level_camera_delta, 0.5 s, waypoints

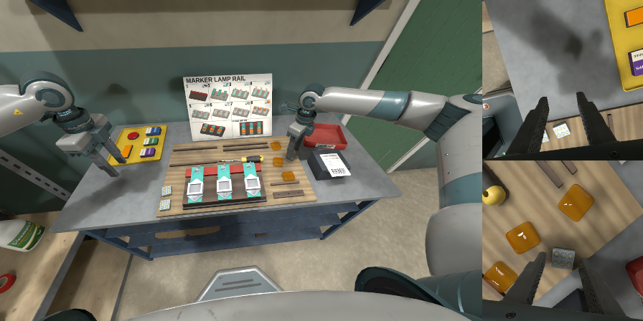R 234 522 506, 0 100 0, 70 0 72, 54. L -417 424 340, 0 100 0, -3 0 100, 45. Base. Camera 573, 0 76 66, 100 0 0

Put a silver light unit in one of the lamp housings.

R501520500500500500500 L502501501500500500500 B500500500
